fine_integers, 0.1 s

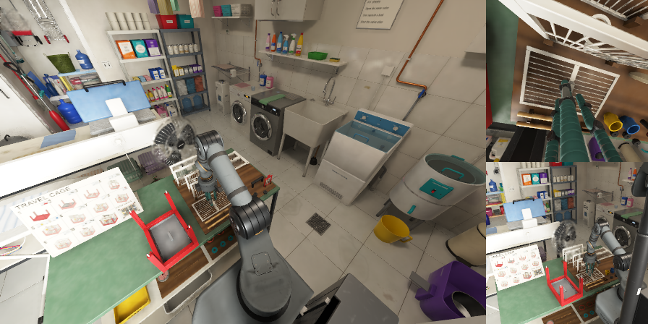R 593 -101 50, -1 1 -100, 86 -51 -1, 40. Base. Camera 6 116 889, 59 -47 -66, -62 -78 0
59344,-10105,4957,-27215,-15530,24,3976,0,0,0

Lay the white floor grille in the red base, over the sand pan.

59344,-10132,3422,-27235,-15538,-17,3978,1,-5,0
